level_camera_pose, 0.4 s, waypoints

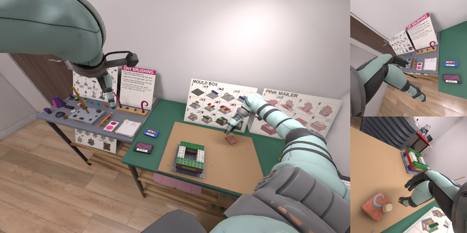R 344 506 447, -3 100 -1, -88 -3 -48, 28, tips 13 19 105, 18 60 105, 3 60 105. L -187 203 302, 0 100 0, 52 0 -86, 81, tips 13 10 103, 18 -89 104, 3 -90 105. Base. Camera 599, 3 67 74, 100 -5 0
R586627362497600499412497452028t500500500i500500500m500500500 L453551325500600500552500414081t500500500i500500500m500500500 B500500500

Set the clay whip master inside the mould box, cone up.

R594628368499600499408499461029
